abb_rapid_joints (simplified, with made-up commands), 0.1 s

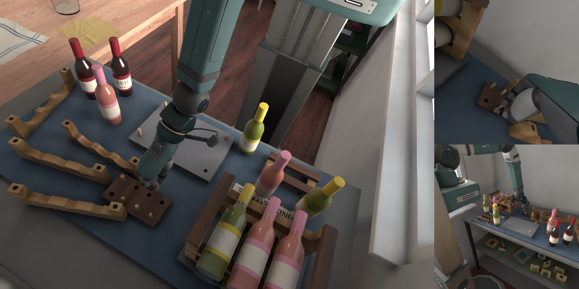R joints 12 75 89 -24 0, 642 -104 871, 4 -1 -100, 98 -20 4, 0, tips 15 36 124, 17 56 125, 7 44 64. Torso joints 870. Base. Camera 839 97 1427, -56 -19 -81, -49 86 13
MoveAbsJ [11.6,75.0,89.5,-24.0,0.0], v10, fine, tool0;
g_MoveTo 0.0;
Set_thumb [14.8,35.9,123.8];
Set_index [16.6,55.6,125.2];
Set_middle [6.7,44.3,64.5];
Set_torso [870.2];
Set_base [0.0,0.0,0.0];

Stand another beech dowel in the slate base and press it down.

MoveAbsJ [9.6,71.5,100.4,-31.4,-0.1], v500, fine, tool0;
g_MoveTo 0.3;
Set_thumb [16.1,45.0,120.9];
Set_index [17.3,46.1,122.4];
Set_middle [6.7,44.7,63.6];
